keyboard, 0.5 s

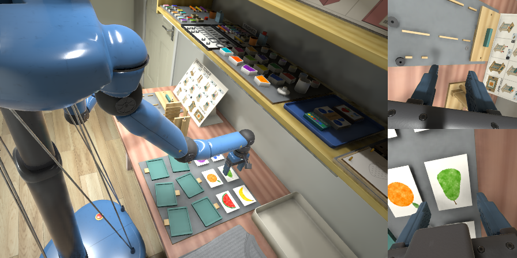R 347 892 784, 0 100 0, 89 0 46, 78. L -239 745 1192, 41 85 33, 79 -52 34, 46. Base. Camera 954, 11 64 76, 99 -17 0

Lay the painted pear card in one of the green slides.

B 0 -1 0.0
